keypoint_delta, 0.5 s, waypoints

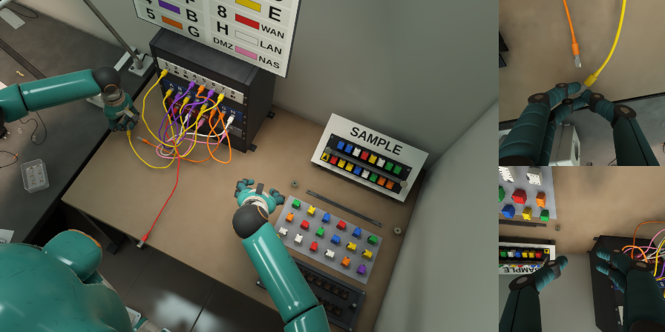R 62 974 400, 14 77 62, -97 -1 24, 42, tips 0 -30 146, 12 29 147, -12 29 147. L -350 1121 672, -2 100 0, -66 -1 -75, 0, tips 0 7 144, 12 -9 147, -12 -1 144. Base. Camera 1171, 3 90 43, 100 -3 0

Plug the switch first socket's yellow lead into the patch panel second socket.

R500500500496500501505501499t500500500i500500500m500500500 L487499491501500499501500499t500490495i500513495m500504498 B500500500
